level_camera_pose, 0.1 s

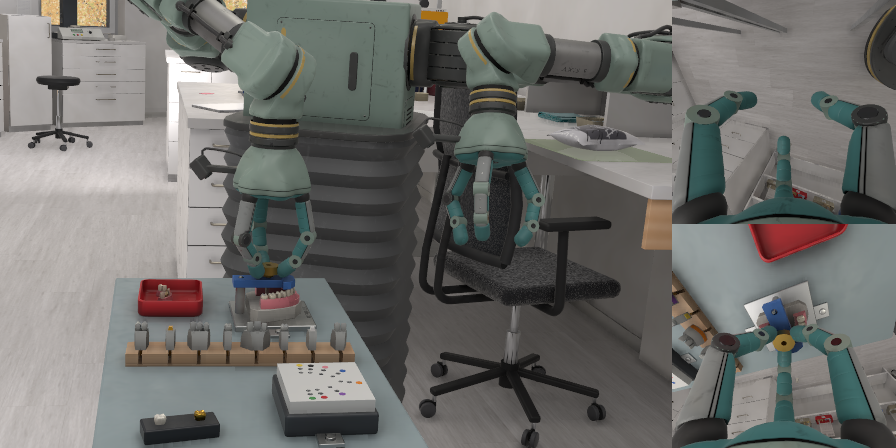R -66 310 1099, 0 100 0, 63 0 78, 19, tips 0 -18 146, 15 8 146, -16 10 146. L 207 259 1120, 0 94 -33, -65 25 72, 70, tips 0 43 147, 37 -21 147, -37 -22 147. Base. Camera 381, 1 22 97, 100 -6 0
R483577525500600500563500578019t500500500i500500500m500500500 L552565530500594467435525572070t500500500i500500500m500500500 B500500500

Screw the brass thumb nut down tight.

R484577525499600499596501529004t500512495i483493491m515488491
